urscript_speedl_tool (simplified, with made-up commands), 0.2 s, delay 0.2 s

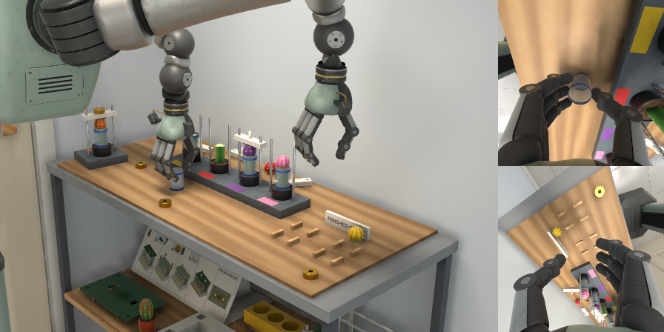R 155 520 1418, -3 100 -1, -95 -3 -33, 47, tips 0 -33 145, 23 31 147, 0 32 147, -23 31 147. L -172 682 1725, -2 100 -3, 73 3 68, 31, tips 0 24 144, 23 -20 146, 0 -25 147, -23 -21 146. Base. Camera 1578, 0 36 93, 100 -1 0

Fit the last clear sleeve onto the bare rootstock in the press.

right: speedl(in_tool([0.000, 0.000, 0.000, 0.00, 0.00, 0.00]), a=5)
right: rq_move(160)
right: set_thumb([0.000, 0.000, 0.000])
right: set_index([0.000, 0.000, 0.000])
right: set_middle([0.000, 0.000, 0.000])
right: set_ring([0.000, 0.000, 0.000])
left: speedl(in_tool([-0.007, 0.011, -0.127, 0.00, 0.00, 0.00]), a=5)
left: rq_move(221)
left: set_thumb([0.000, -0.007, 0.003])
left: set_index([0.000, 0.000, 0.000])
left: set_middle([0.000, 0.000, 0.000])
left: set_ring([0.000, 0.000, 0.000])
set_base([0.000, 0.000, 0.00])
